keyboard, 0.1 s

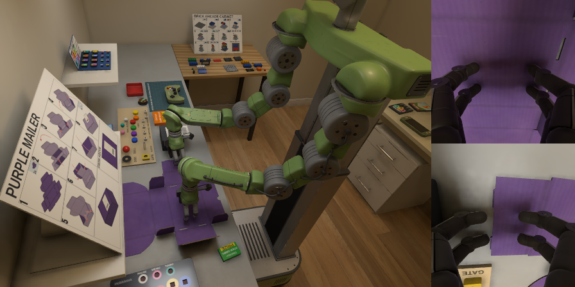R -88 975 909, 7 99 -14, 41 -16 -90, 39, tips 19 -28 131, 18 28 131, -18 28 131, -18 -28 131. L -15 969 635, -2 100 1, 29 1 -96, 68, tips 18 42 146, 18 -42 147, -18 -43 148, -18 45 147. Base. Camera 1767, 7 68 73, 99 -11 0

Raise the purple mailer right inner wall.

R> f3 s1 L> z6 thumb 0 1 0 index 0 -3 -1 middle 0 -2 -2 ring 0 2 -1
